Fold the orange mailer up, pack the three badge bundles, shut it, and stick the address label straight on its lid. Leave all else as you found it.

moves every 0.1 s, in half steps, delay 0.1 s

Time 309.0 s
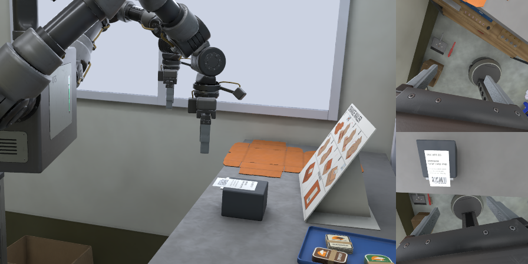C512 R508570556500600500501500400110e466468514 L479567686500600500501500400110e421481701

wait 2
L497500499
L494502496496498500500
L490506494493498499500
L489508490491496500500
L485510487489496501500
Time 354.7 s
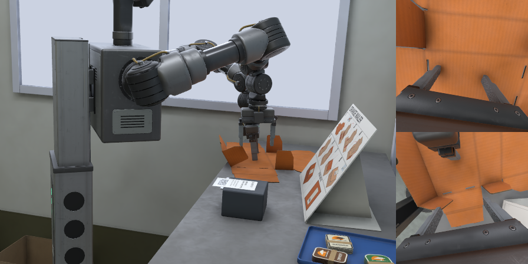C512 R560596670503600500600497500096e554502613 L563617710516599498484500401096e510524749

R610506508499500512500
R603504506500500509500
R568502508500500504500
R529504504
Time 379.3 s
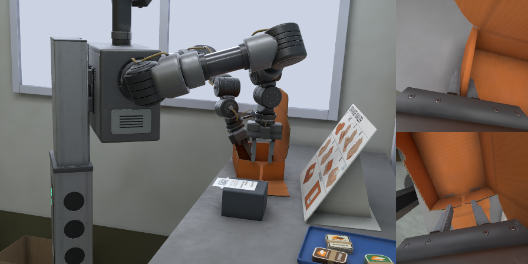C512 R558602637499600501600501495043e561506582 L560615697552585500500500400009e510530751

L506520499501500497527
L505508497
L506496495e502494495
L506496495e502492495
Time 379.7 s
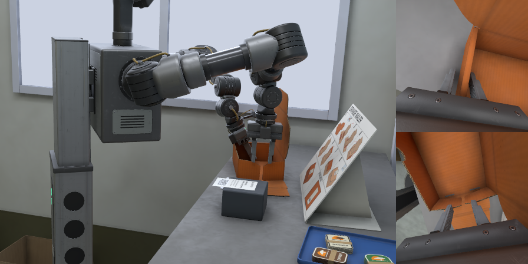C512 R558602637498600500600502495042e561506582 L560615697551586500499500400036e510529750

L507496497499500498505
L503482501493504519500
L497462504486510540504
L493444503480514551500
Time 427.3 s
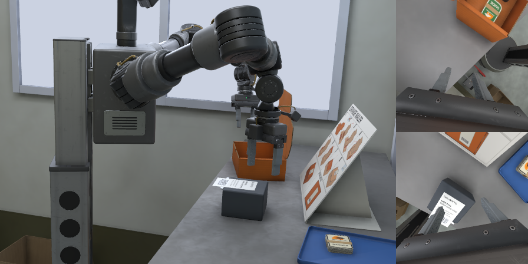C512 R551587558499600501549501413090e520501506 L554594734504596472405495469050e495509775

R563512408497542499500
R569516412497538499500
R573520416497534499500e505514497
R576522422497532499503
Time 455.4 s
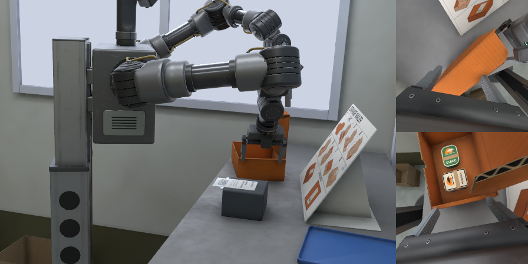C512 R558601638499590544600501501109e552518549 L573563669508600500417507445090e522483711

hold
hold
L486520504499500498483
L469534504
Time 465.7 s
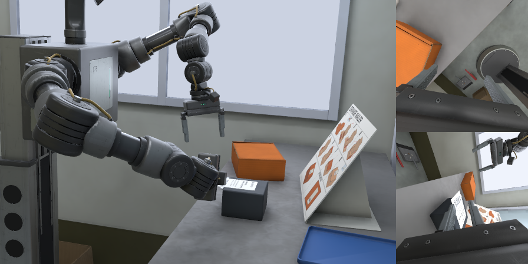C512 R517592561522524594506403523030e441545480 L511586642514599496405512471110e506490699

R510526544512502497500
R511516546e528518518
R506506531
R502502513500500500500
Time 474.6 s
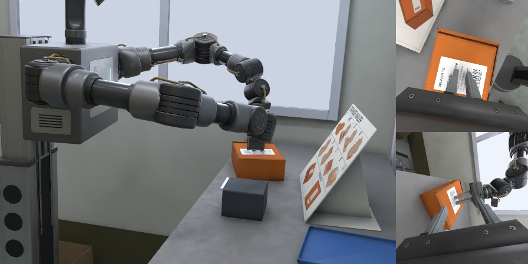C512 R547577631498531595499405531070e491540529 L558599662504590457400503498018e509517731

hold
L496504500
L491490500
L478482500
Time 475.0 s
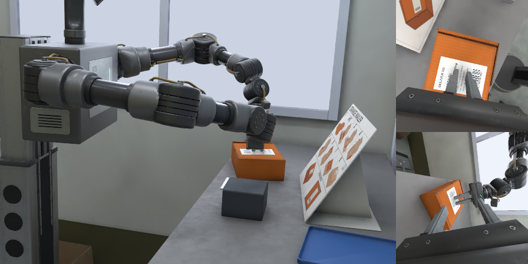C512 R547577631498531595499405531070e491540529 L558599662503591458400503498018e509516731

L462482498e486480522
L455496499
L462510500
L478518500
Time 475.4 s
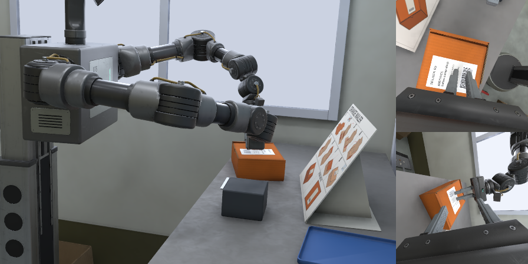C512 R547577631498531595499405531070e491540529 L551597662504591458400503498018e507514734

L491518500
L497514499
L500514500
hold
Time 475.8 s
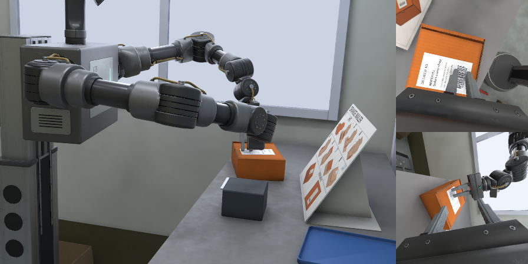C512 R547577631498531595499405531070e491540530 L549599662503591458400503498018e506516736

L500516500
hold
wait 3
R504502500
hold
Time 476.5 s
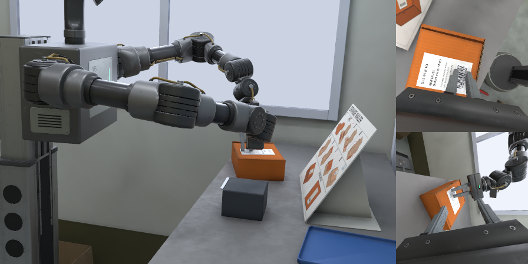C512 R547577631498531595499405531070e491540530 L549599662504590457400503498018e506516736

hold
hold
L500490504501502502503
L502464513501502502522
R502500499 L507440532500500500500
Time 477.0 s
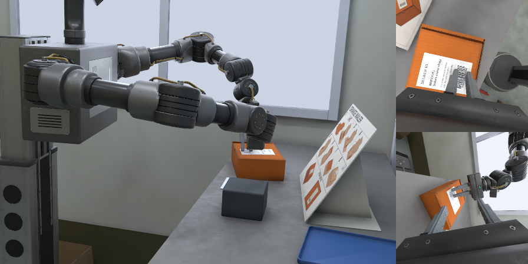C512 R547577631498531595500405531070e491540530 L549598663503591458400503499018e506514737

L506434555500500500540
L506436568500500500500
L508438572500500500531e466462536
L510440573
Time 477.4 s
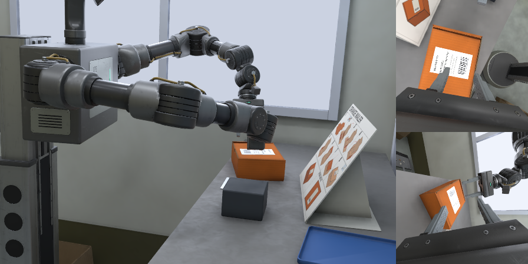C512 R547577631498531595499405531070e491540530 L550585674503590458400503499067e499507744

L509444566
L505464544
L501484517
hold
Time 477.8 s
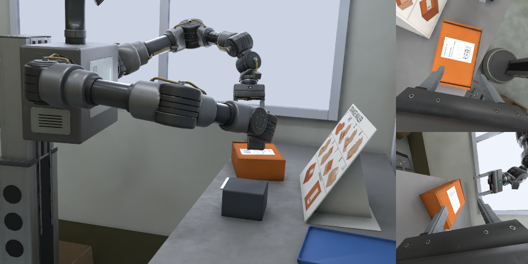C512 R547577631498531595499405531070e491540530 L551576685503590457400503499080e495503748

hold
hold
hold
hold
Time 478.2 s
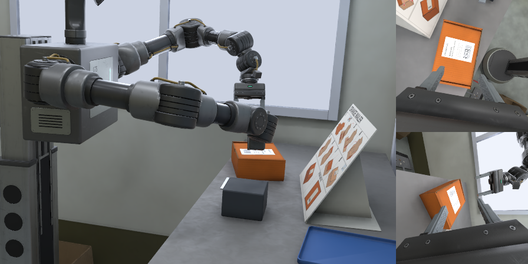C512 R547577631498531595500405531070e491540530 L552576685503591458400503499080e496503748

L497500499
hold
hold
hold
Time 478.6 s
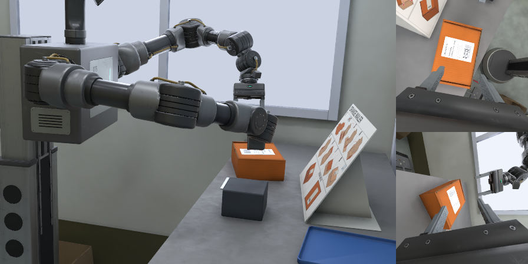C512 R547577631498531595499405531070e491540530 L551576685503591458400503499080e495503748

hold
hold
hold
hold
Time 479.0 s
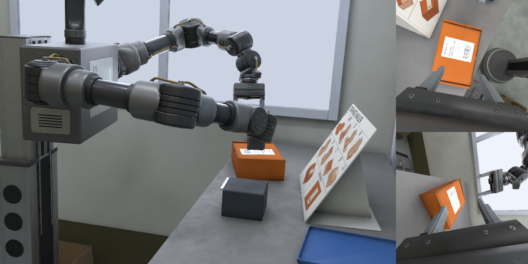C512 R547577631498531595499405531070e491540530 L551576685503591458400503499080e495503748

hold
hold
hold
hold
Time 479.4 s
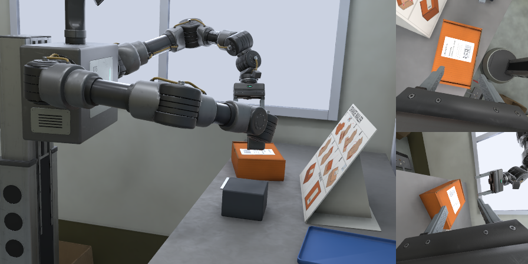C512 R547577631498531595499405531070e491540530 L551576685503591458400503499080e495503748

done
